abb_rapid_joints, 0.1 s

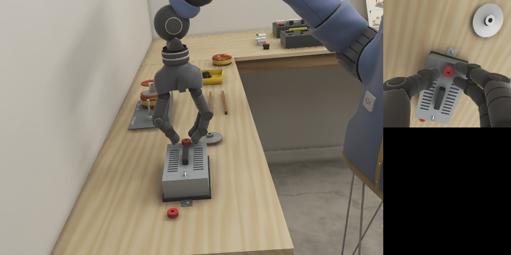R joints 140 16 -120 109 -61 40 -3, 662 8 81, -1 0 -100, -100 -6 1, 24, tips 0 -24 176, 15 22 178, -15 23 178. Torso joints 445. Camera 746 914 494, -10 -91 -40, -98 15 -9
MoveAbsJ [139.6,16.3,-120.3,109.4,-61.1,40.0,-3.0], vmax, fine, tool0;
g_MoveTo 23.7;
Set_thumb [0.0,-23.8,176.5];
Set_index [15.2,22.3,177.8];
Set_middle [-15.2,22.5,178.2];
Set_torso [445.2];

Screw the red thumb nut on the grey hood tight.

MoveAbsJ [141.6,15.3,-122.9,109.9,-57.3,40.7,-27.3], vmax, fine, tool0;
g_MoveTo 23.5;
Set_thumb [0.0,-23.7,176.6];
Set_index [15.2,22.8,177.8];
Set_middle [-15.2,21.9,178.2];
